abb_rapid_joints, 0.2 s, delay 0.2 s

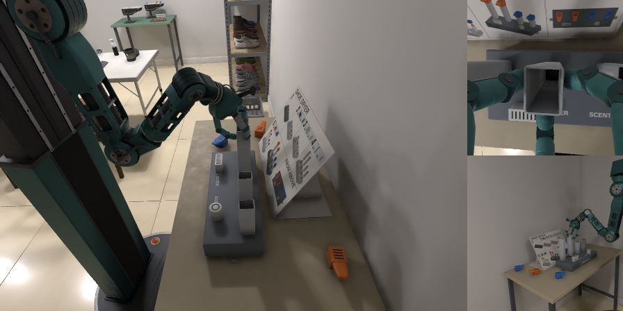R joints -12 1 136 38 -90 131, 420 156 247, 34 16 -92, -27 -93 -26, 34, tips 0 -26 152, 22 13 152, -21 12 151. Torso joints 740. Base. Camera 553 -496 689, -19 76 -62, 98 20 -6
MoveAbsJ [-12.3,1.3,135.5,37.8,-89.9,131.0], vmax, fine, tool0;
g_MoveTo 33.6;
Set_thumb [0.0,-25.6,152.0];
Set_index [22.4,12.9,152.3];
Set_middle [-20.7,11.9,151.3];
Set_torso [740.4];
Set_base [0.0,0.0,0.0];

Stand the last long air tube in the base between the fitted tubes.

MoveAbsJ [-12.3,0.1,134.2,37.8,-87.8,129.5], vmax, fine, tool0;
g_MoveTo 18.6;
Set_thumb [1.0,-14.4,147.9];
Set_index [10.4,-1.1,145.3];
Set_middle [-14.5,8.8,148.6];
Set_base [0.1,0.0,0.0];
